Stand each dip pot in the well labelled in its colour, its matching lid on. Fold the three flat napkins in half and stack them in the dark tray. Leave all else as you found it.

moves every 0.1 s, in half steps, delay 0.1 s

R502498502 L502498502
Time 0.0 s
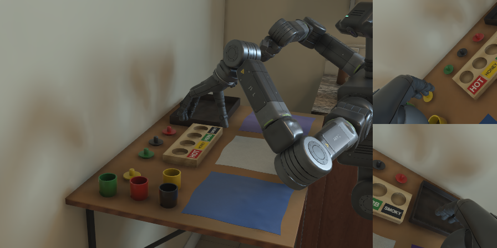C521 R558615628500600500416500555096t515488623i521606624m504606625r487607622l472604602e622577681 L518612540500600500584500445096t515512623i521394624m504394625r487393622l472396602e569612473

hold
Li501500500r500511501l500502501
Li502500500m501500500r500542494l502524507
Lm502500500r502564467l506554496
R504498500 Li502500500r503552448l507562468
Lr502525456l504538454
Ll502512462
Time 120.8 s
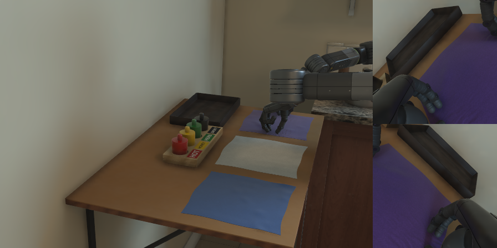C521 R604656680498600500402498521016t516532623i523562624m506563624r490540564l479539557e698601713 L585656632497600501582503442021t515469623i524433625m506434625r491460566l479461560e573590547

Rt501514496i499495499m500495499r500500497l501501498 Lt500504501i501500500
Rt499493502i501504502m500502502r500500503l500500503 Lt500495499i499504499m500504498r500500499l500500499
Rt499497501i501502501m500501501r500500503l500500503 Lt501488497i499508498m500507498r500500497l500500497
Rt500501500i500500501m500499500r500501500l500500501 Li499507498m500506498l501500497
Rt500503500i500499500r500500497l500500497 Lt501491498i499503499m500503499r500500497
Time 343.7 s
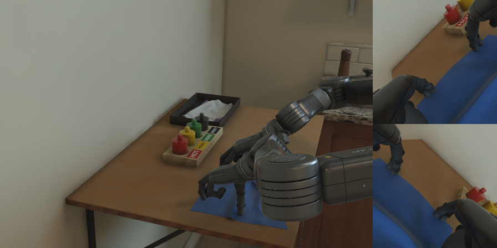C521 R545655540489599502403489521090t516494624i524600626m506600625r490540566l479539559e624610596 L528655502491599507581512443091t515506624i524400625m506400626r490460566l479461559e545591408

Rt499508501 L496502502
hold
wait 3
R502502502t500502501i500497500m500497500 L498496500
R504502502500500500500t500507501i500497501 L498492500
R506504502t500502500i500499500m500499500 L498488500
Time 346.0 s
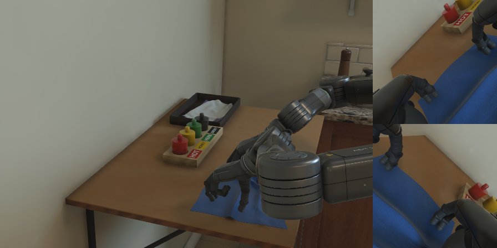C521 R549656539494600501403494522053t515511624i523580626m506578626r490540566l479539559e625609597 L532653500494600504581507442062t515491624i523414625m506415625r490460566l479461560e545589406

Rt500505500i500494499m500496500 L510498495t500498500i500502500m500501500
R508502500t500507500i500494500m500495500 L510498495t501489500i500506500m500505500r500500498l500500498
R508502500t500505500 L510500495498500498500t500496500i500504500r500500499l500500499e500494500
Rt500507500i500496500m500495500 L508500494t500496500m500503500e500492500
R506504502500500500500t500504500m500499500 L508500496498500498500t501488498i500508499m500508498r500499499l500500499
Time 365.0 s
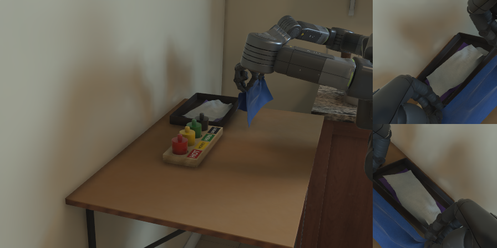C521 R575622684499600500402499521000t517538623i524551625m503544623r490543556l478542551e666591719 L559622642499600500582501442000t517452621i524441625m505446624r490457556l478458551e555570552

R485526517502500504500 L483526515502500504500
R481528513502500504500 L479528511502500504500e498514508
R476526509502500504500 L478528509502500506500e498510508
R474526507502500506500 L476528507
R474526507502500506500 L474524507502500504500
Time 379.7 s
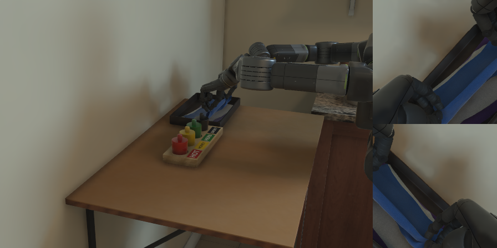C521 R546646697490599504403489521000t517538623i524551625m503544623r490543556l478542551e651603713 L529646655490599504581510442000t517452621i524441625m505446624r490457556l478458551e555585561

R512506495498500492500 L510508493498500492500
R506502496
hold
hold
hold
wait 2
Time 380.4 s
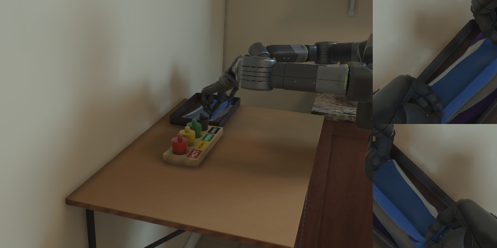C521 R548647696493600503403493521000t517538623i524551625m503544623r490543556l478542551e651603713 L530647655493600502581507442000t517452621i524441625m505446624r490457556l478458551e556585561

R496492500500500502500 L498494498502500502500
R490484503502500506500 L494488500502500506500
R484476505503500510500 L488482501502500508500
R480472505505500512500 L486480503505500510500
R476468505505500514500 L482478503505500512500
R474466507507500514500 L482476505507500514500
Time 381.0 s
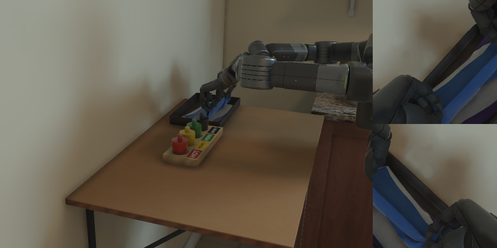C521 R544643698486599505403486521000t517538623i524551625m503544623r490543556l478542551e650602713 L527644656487599505581514442000t517452621i524441625m505446624r490457556l478458551e556584561

R474464507507500514500 L480474505507500516500
R472464507507500514500 L482474505507500516500
R472464507505500516500 L482474505505500516500
R470466508505500516500 L480472507505500516500
R470468510505500516500 L480474507507500514500
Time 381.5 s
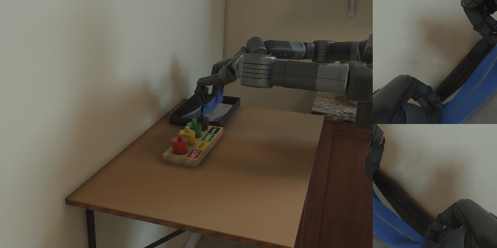C521 R536635701475596509406473520000t517538623i524551625m503544623r490543556l478542551e648602712 L522638658474596509578526443000t517453621i524441625m505446624r490457556l478458551e556583561

R470468510507500516500 L478474507507500514500
R471470512507500514500 L478474507507500514500e502490506
R468470510507500514500 L478472507505500516500
R468472510505500514500 L480474507505500516500
R468472510505500516500 L480474509505500514500
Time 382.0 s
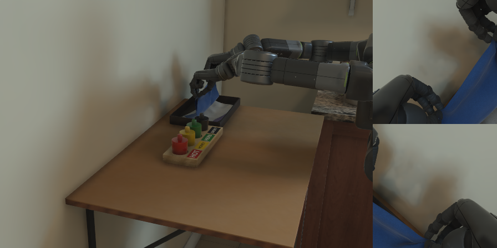C521 R528628704464592514410462519000t517538623i524551625m503544623r490543556l478542551e644601711 L516632661463592513574538445000t517453621i524442625m505446624r490457556l478458551e556581562

R469476512505500514500 L480478509507500514500
R466482510507500514500 L480480507507500512500
R466488510505500512500 L482486505505500512500
R466492510505500510500 L484488505505500510500
R470496510504500508500 L486492505503500510500
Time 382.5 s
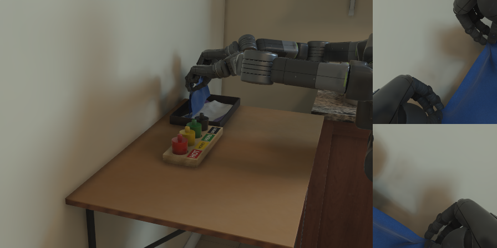C521 R519625707455588517414452517000t517538623i524551625m503544623r490543556l478542551e640602708 L511628663455587517570547446000t517453621i524442625m505446624r490457556l478458551e557582563

R472498507504500508500 L488494505502500508500
R478498505502500508500 L490494503502500506500
R484498505502500506500 L494496502502500504500
R490496503
hold
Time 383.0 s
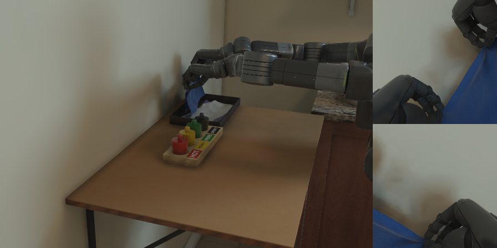C521 R514625709451585518416448516000t517538623i524551625m503544623r490543556l478542551e637603706 L509628665451585518568551447000t517453621i524442625m505446624r490457556l478458551e557583565

R500496498 L500496496
hold
hold
hold
hold
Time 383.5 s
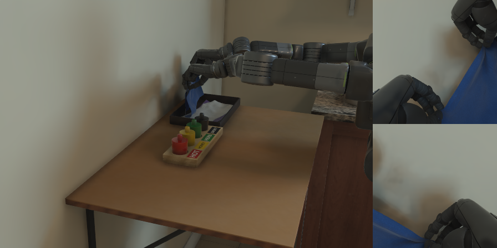C521 R514624709450585518416448516000t517538623i524551625m503544623r490543556l478542551e636603706 L509628665451585518568551447000t517453621i524441625m505446624r490457556l478458551e557583565

L500496496
hold
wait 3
R504504498 L500500498
R508510496 L500502498
R510516495 L500504498
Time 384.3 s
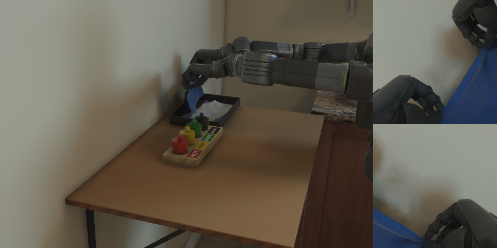C521 R514625709450585518416448516000t517538623i524551625m503544623r490543556l478542551e637604706 L508628665451585518568551447000t517453621i524441625m505446624r490457556l478458551e557583565

R510518495 L500502496
R510516493 L500502496
R514514491 L498504496
R518510491500500498500 L500504496
R520510491 L502504496500500498500
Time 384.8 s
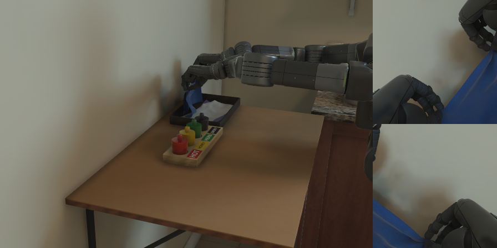C521 R517630708451585518416448516000t517538623i524551625m503544623r490543556l478542551e639606707 L508629665451585518568551447000t517453621i524442625m505446624r490457556l478458551e557584565

R522504491498500496500 L504504496500500496500
R524504491 L504504496
R523500489498500496500 L504504494498500496500
R523502489500500496500 L504504494498500496500
R523502489498500494500 L506506494498500494500
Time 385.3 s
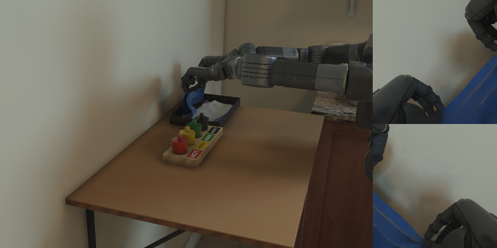C521 R522631707453586517415450517000t517538623i524551625m503544623r490543556l478542551e643606709 L508631664453587517569548446000t517453621i524442625m505446624r490457556l478458551e557584565

R523506489498500494500 L508506494498500494500
R522508491498500492500 L510510493498500492500e500498502
R522510491497500490500 L512512491497500490500e500496502
R519510489495500488500 L516514491497500490500
R519510489495500488500 L516512491495500490500
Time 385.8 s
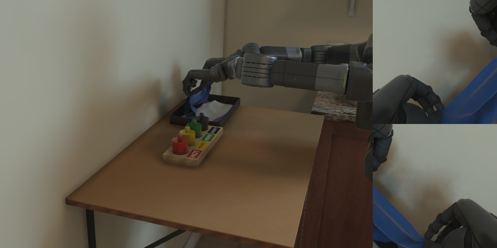C521 R527634705458590515412456518000t517538623i524551625m503544623r490543556l478542551e646606710 L510634663459590516572543446000t517453621i524442625m505446624r490457556l478458551e557584564

R517514489495500488500 L518516491495500488500
R518512491497500488500 L516516491495500488500
R516512491495500488500 L515516489495500488500
R516512491495500490500 L515514489495500488500
R514514493495500490500 L515514489495500490500
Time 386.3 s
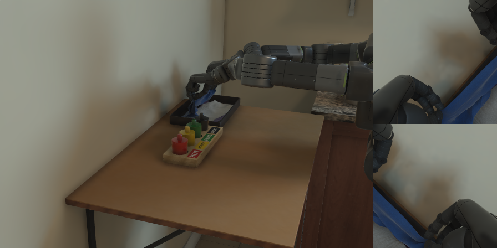C521 R531638703467594512408465519000t517538623i524551625m503544623r490543556l478542551e646605711 L514638661467594512576534444000t517453621i524442625m505446624r490457556l478458551e557584564

R514514493497500490500 L516514491497500490500
R512514493497500490500 L516516491497500490500
R512514491497500490500 L516514491497500490500
R512512493495500490500 L516514491495500490500
R512512493495500490500 L516512491495500490500
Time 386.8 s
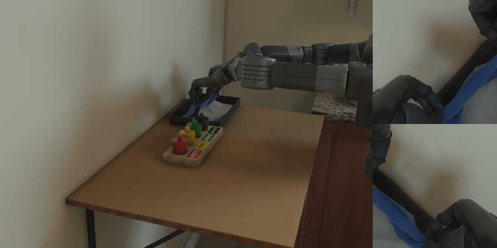C521 R534642702475596509406473520000t517538623i524551625m503544623r490543556l478542551e646604711 L518642660475596510578526443000t517453621i524442625m505446624r490457556l478458551e556586563

R512510493497500490500 L514512491495500490500
R510508493498500492500 L512510493
R506504496 L506506494500500496500
hold
hold
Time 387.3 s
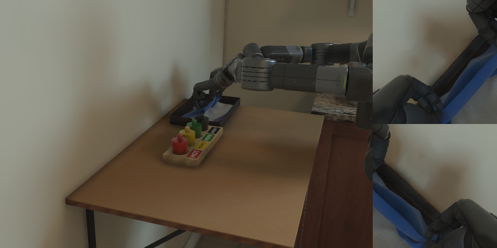C521 R536644701481598507404480521000t517538623i524551625m503544623r490543556l478542551e646604711 L521645659481598507580520443000t517453621i524442625m505446624r490457556l478458551e556587563

hold
R506500496500500498500 L506500496498500498500e502490504
R510502493500500496500 L512502493498500496500e500494502
R514504493500500494500 L514504491498500494500e500496498
R516504493498500492500 L515504489498500494500
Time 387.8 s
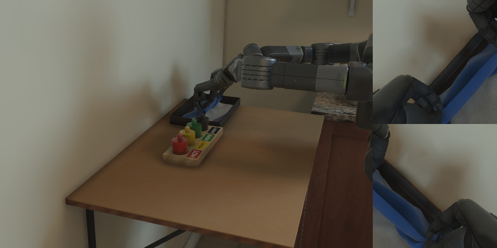C521 R538646701483598507404482521000t517538623i524551625m503544623r490543556l478542551e646604711 L522646658483598506580518443000t517452621i524441625m505446624r490457556l478458551e556586563

R516502491498500492500 L515504489498500494500
R516506491498500492500 L515506489498500494500
R514506493498500494500 L513506489498500494500
R512504495498500496500 L512502491498500494500
R508500496 L508500494
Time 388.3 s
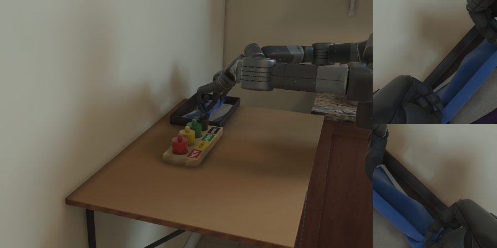C521 R541647699488599504403487521000t518538623i524551625m503544623r490543556l478542551e647604712 L526648656488599504581512442000t518452621i524441625m505446624r490457556l478458551e556586562

hold
hold
hold
R502500498500500496500 L504502496500500496500
R506504496498500494500 L506506494498500494500
R508506496498500492500 L508508494498500492500
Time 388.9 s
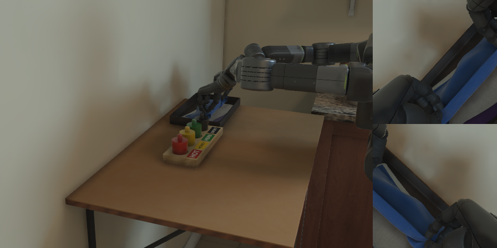C521 R542648699490599504403490521000t518538623i524551625m503544623r490543556l478542551e647604711 L527648656491599504581510442000t518452621i524441625m505446624r490457556l478458551e556586562

R508506496498500492500 L510506493498500492500
R506506496498500492500 L510508493498500492500
R506506496498500492500 L510508493498500492500
R506506496498500492500 L508508494498500494500
R506504496498500494500 L510506495498500494500
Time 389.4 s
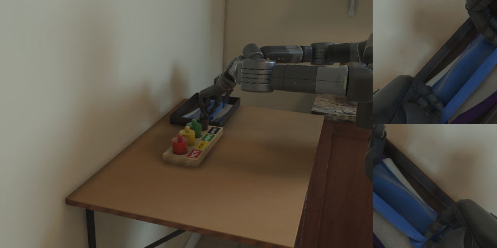C521 R543650698497600501402497522000t518538623i524551625m503544623r490543556l478542551e646603711 L529651655497600501581504442000t518452621i524441625m505446624r490457556l478458551e556587562

hold
R504500498 L504500496
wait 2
R502496498
Rt500515495i498492497m502495498 Lt500491496i498510497m500506497r500500501l500501501
Rt499508498i499498499m502502500r500498504l501498502 L502496496t499500500i498506498m501502499r500502503l501502502
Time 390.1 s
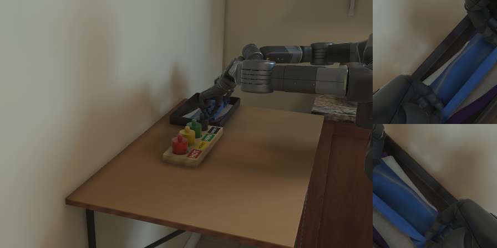C521 R544650698498600500402498522000t518538623i524551625m504545623r490543556l478542551e646603711 L529652655498600501581502442000t518452621i525441625m505446624r490457556l478458551e556588562

R504494498t498498501i500507500m502512502r500497508l500499504 L504496496t498511503i499499500m501495501r500501505l501501504
Rt497494501i500510500m501516501r500498506l500498505 L504494496t497515503i499497500m501493501r500502505l501502505
R504494496t496494501i500507500m501513501l500499504 Lt497517503i500496500m500491501r500501504
R504496494t498492501i500508501m501510501r500500502l500500502 L504494498i500495500r500500502l500500502
R504496496t499496500i500504500m501504500r500500502l500500502 L506496498i500496500m500496500r500500502l500500502
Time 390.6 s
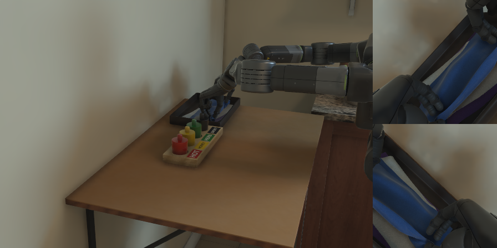C521 R545650698498600500402498522014t515533624i524561625m506562625r490540563l478539557e646603711 L530651655498600501581502442017t515470624i524438625m506437625r490459562l479461557e556587562

R504496496t500494500i500505500m500505500r500500502 L506496496t500503500i500496500m500496500r500500502
R504496496r500500502l500500502 L504496496r500500502l501501502
Rl501500502 Lm500498500r500500502l500500502
R502496496t500499500
Ll500500501
hold
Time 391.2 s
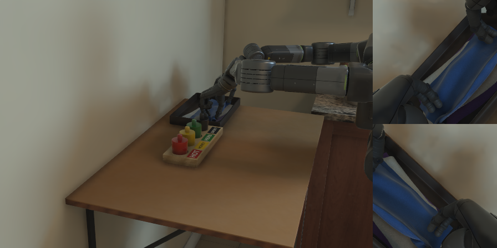C521 R545650698498600500402498522024t515527624i524566625m506567625r490540566l479539560e647603711 L530651654498600501581502442024t515472624i524434625m506433625r490459566l478461560e556587561

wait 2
R502490498i500501500 L502490498t500501500i500499500
R502482498t500499500m500501500 L502484498m500499500
R502476498i500501500 L502476498
R502476496t500498500i500501500m500502500 L502476496t500502500i500499500m500499500
R502476496i500501500m500501500 L502474496i500499500m500499500
R504474496t500497500i500503500m500502500 L502472496t500503500i500497500m500498500
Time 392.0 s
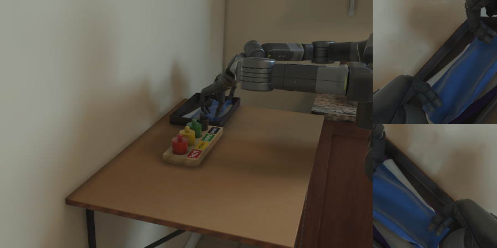C521 R545646698498600501402498522027t515526624i524567625m506568625r490540566l479539560e647601712 L531647654498600501581502442027t514474624i524433625m506432625r490459566l478461560e556585561

R508468496m500502500 L504468496m500498500e500478498
R512464495t500497500i500503500m500503500 L508462494t501502500i500497500m500497500
R516458495502500502500t500497500i500504500m500504500 L512458491500500502500t501504500i500496500m500496500
R520456493i500503500m500503500 L515454489502500504500t500502500i500498500m500498500
R522452491502500504500t501495500i500505500m500505500 L519452489t500506500i500495500m500495500
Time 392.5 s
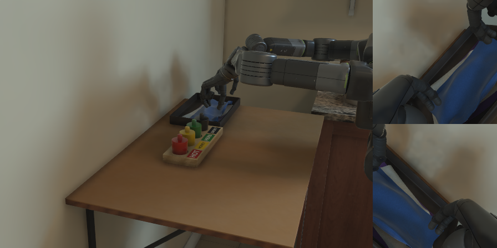C521 R547638697497600501402497522035t514522624i524572625m506572625r490540566l479539560e649598713 L532639654497600501581503442035t515478624i524428625m506428625r490459566l478461560e555580559

R524452491t501497500i500502500m500502500 L519450487502500504500t500502500i500498500m500498500
R522456493500500504500t500494500i500505500m500506500 L519454487t500506500i500494500m500494500
R520460493t500498500i500502500m500502500 L515456489500500504500t500502500i500498500m500498500
R518466493502500502500t500495500i500505500m500505500 L514462491t500506500i500495500m500494500e502474494
R514468493502500502500t500498500i500502500m500502500 L512468491t500502500i500499500m500498500
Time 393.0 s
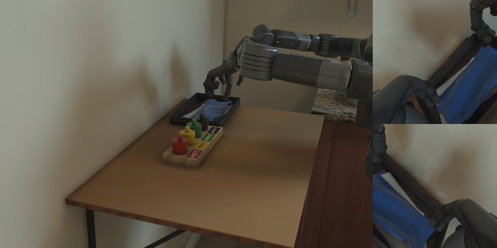C521 R552629696495600502403495522046t515517624i524577625m506578625r490540566l479539560e653595715 L536629652494600502581506442046t515483624i524423625m506423625r490459566l478461560e555574556

R512476493t500496500i500504500m500504500 L510476491t500504500i500496500m500496500
R510482495500500502500t500497500 L508482494502500502500t500503500
R506488496
L502494498
hold
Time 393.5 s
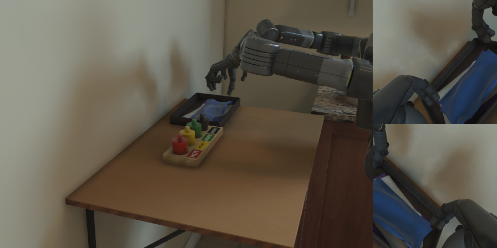C521 R554624696493600502403493522054t515512624i524581625m506582625r490540566l479539560e654593716 L538624651493600503581507442055t515488624i524419625m506418625r490459566l478461560e555572555

hold
hold
R508496496t500498500i500502500m500501500 L508496492t500501500i500498500m500498500
R516494491m500502500 L513494485t500502500i500497500
R523490489t500496500i500504500m500504500 L519490481t500504500i500496500m500496500
R527488487t500498500i500502500m500502500 L523488479t500502500i500498500m500498500
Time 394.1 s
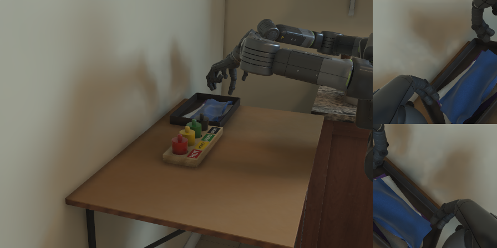C521 R556624695493600502403493522058t515511624i524583626m506583625r490540566l479539560e656593716 L539624650493600503581507442058t515489624i524417625m506417625r490459566l478461560e555571554

R531488486t500495500i500505500m500505500 L527488477t500505500i500496500m500495500
R533488484500500502500t500498500i500502500m500502500 L529488474500500502500t500502500i500498500m500498500
R533486484t500494500i500506500m500506500 L531486472t500506500i500494500m500494500
R535486486t500498500i500502500m500502500 L531486472t500503500i500498500m500498500e499486480
R535486484502498500500t500493500i500507500m500507500 L531486472t500507500i500493500m500493500e501482486
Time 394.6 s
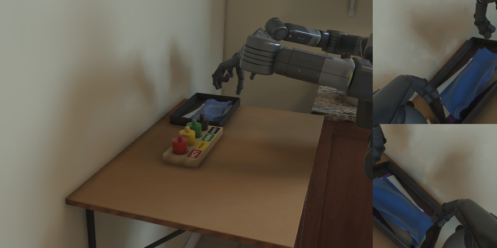C521 R563621692492600502403492522069t515505624i524589626m506589625r490540566l479539560e661592718 L545621645492600503581508442069t515495625i524411625m506411625r490459566l478461560e554569550

R535488484t500498500i500502500m500502500 L531488472500500500500t500503500i500498500m500498500
R533486484500500502500t500493500i500506500m500507500 L529486472t500507500i500493500m500493500
R533486484t500497500i500502500m500502500 L529488472500500502500t500503500i500497500m500497500
R535486484500500502500t500492500i500507500m500507500 L531488472t501507500i500493500m500493500
R535486484t500498500i500502500m500502500 L531488472t501503500i500497500m500497500
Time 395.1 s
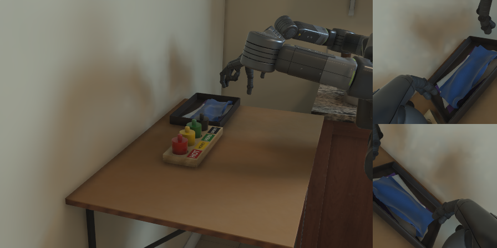C521 R571619689491600503403491521082t515498624i524595626m507596625r490540566l479539560e668591719 L552619639491600503581509442084t514503625i524404625m507404625r490459566l478461560e554566546

R533488486t501494500i499505500m500507500 L529488474t500506499i500496500m500494500
R531488486t501497500m500503500 L529488474t500503500i500497500
R529488486t500494499i500506499m500506500 L525488477500500502500t500505499i500496499m500494500
R527488487t500498499i500503499m500503499 L523490479t500502500i500498500m500498500
R521490489500500502500t500497499i500504499m500504500 L519490483t500503499i500497499m500496500
